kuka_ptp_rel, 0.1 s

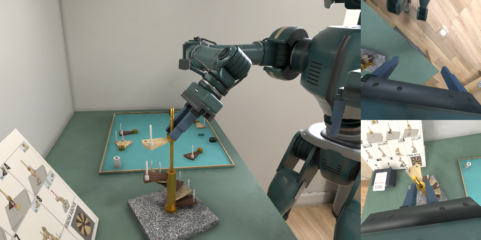R joints 90 31 -86 100 -132 93 88, 583 -152 244, 63 -25 -74, -37 -93 0, 22. L joints 97 47 -74 117 -76 106 -107, 379 174 292, 0 0 -100, 0 100 0, 110. Torso joints 362. Base. Camera 936 307 504, -59 -72 -37, -78 62 2

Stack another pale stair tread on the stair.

R: PTP_REL {A1 -1.18, A2 -0.05, A3 -0.68, A4 -0.25, A5 -1.17, A6 -0.95, A7 0.59}
R: GRIP(0.0)
L: PTP_REL {A1 -0.03, A2 -0.02, A3 -0.02, A4 -0.08, A5 -0.03, A6 0.00, A7 -0.07}
